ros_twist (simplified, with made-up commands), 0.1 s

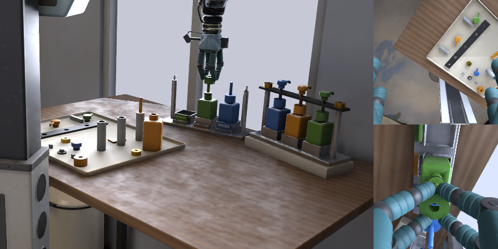R 550 -413 171, -2 -3 -100, 96 -29 -1, 0, tips 20 -8 128, 19 9 129, -19 10 129, -19 -12 130. L 472 144 453, 0 0 -100, 0 -100 0, 112, tips 19 66 131, 19 -66 131, -19 -66 131, -19 66 131. Base. Camera -1075 -464 478, 96 7 -28, 9 -99 6

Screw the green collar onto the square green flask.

right_twist: {linear: {x: 0.000, y: 0.000, z: 0.000}, angular: {x: 0.00, y: 0.00, z: 0.00}}
right_gripper: {position: 0.000}
right_thumb: {thumb_x: 0.000, thumb_y: 0.000, thumb_z: 0.000}
right_index: {index_x: 0.000, index_y: 0.000, index_z: 0.000}
right_middle: {middle_x: 0.000, middle_y: 0.000, middle_z: 0.000}
right_ring: {ring_x: 0.000, ring_y: 0.000, ring_z: 0.000}
left_twist: {linear: {x: -0.004, y: 0.003, z: 0.001}, angular: {x: 0.00, y: 0.00, z: 0.00}}
left_gripper: {position: 0.112}
left_thumb: {thumb_x: 0.000, thumb_y: 0.000, thumb_z: 0.000}
left_index: {index_x: 0.000, index_y: 0.000, index_z: 0.000}
left_middle: {middle_x: 0.000, middle_y: 0.000, middle_z: 0.000}
left_ring: {ring_x: 0.000, ring_y: 0.000, ring_z: 0.000}
cmd_vel: {linear: {x: 0.000, y: 0.000}, angular: {z: 0.00}}
